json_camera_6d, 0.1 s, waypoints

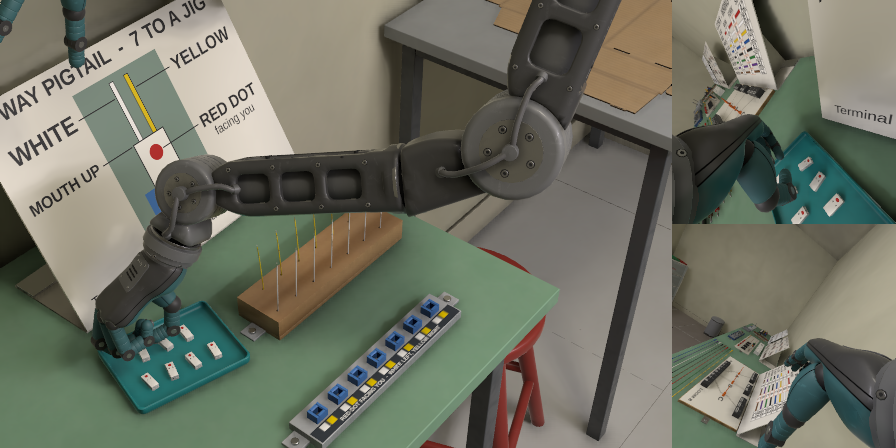R -304 -166 1034, -26 90 35, -61 13 -78, 96, tips 15 -12 123, 21 106 124, 4 106 125, -13 107 122. L -225 150 1234, 14 81 57, 89 -35 29, 8, tips 17 -31 107, 18 -63 108, 6 -43 75, -10 -40 66. Base. Camera 941, -1 -77 -64
{"right": {"position": [-0.304, -0.166, 1.034], "rotation": [0.745, 0.420, -0.518, -0.614, 0.126, -0.779], "gripper": 0.096, "thumb": [0.015, -0.012, 0.123], "index": [0.021, 0.106, 0.124], "middle": [0.004, 0.106, 0.125], "ring": [-0.013, 0.107, 0.122]}, "left": {"position": [-0.225, 0.150, 1.234], "rotation": [-0.436, -0.469, 0.768, 0.890, -0.353, 0.290], "gripper": 0.008, "thumb": [0.017, -0.031, 0.107], "index": [0.018, -0.063, 0.108], "middle": [0.006, -0.043, 0.075], "ring": [-0.010, -0.040, 0.066]}, "base": [0.000, 0.000, 0.000]}

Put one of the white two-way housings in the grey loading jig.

{"right": {"position": [-0.304, -0.165, 1.034], "rotation": [0.745, 0.420, -0.517, -0.613, 0.129, -0.779], "gripper": 0.096, "thumb": [0.015, -0.012, 0.123], "index": [0.021, 0.106, 0.124], "middle": [0.004, 0.106, 0.125], "ring": [-0.013, 0.107, 0.122]}, "left": {"position": [-0.240, 0.146, 1.263], "rotation": [-0.606, -0.400, 0.687, 0.788, -0.419, 0.451], "gripper": 0.007, "thumb": [0.017, -0.030, 0.107], "index": [0.018, -0.064, 0.108], "middle": [0.006, -0.044, 0.074], "ring": [-0.010, -0.040, 0.065]}, "base": [0.000, 0.000, 0.000]}
